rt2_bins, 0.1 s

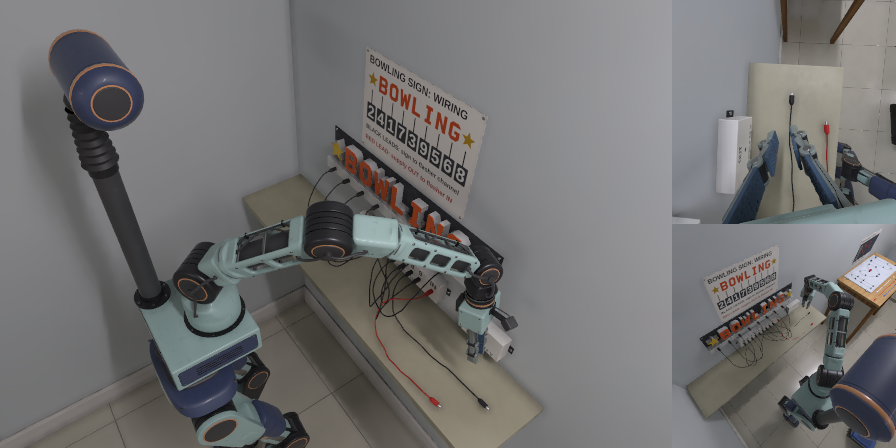R 522 -417 147, 5 -15 -99, -94 -33 0, 22. Base. Camera -145 -784 1205, 41 60 -68, 83 -56 1

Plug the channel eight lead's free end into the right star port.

0 127 118 114 128 128 110 214 128 128 128
